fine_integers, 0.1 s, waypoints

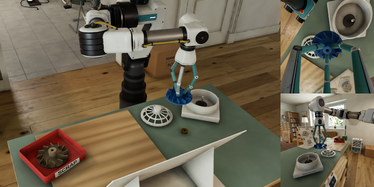R 444 11 128, 0 -1 -100, 96 27 0, 20, tips 0 -15 198, 13 10 199, -16 8 200. Camera 1292 -591 826, -73 36 -58, 40 91 6
44365,1068,12759,18912,25019,-102,2028,0,-1543,19835,1349,956,19870,-1567,813,19986

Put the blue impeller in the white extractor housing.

44462,7139,12635,17342,26213,75,570,0,599,19086,-1377,-615,18662,1604,-1005,18485
